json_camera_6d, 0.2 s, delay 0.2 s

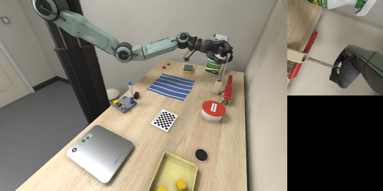R 429 -171 659, 41 75 -51, 91 -37 18, 0, tips 24 41 129, 25 65 131, 8 54 76, -13 52 68. Camera 491, -5 -79 -61
{"arm": {"position": [0.429, -0.171, 0.659], "rotation": [0.054, 0.542, 0.839, 0.911, -0.370, 0.180], "gripper": 0.000, "thumb": [0.024, 0.041, 0.129], "index": [0.025, 0.065, 0.131], "middle": [0.008, 0.054, 0.076], "ring": [-0.013, 0.052, 0.068]}}

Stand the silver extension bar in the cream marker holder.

{"arm": {"position": [0.429, -0.165, 0.665], "rotation": [0.015, 0.543, 0.840, 0.912, -0.352, 0.211], "gripper": 0.000, "thumb": [0.026, 0.053, 0.124], "index": [0.027, 0.054, 0.125], "middle": [0.008, 0.053, 0.076], "ring": [-0.013, 0.052, 0.068]}}
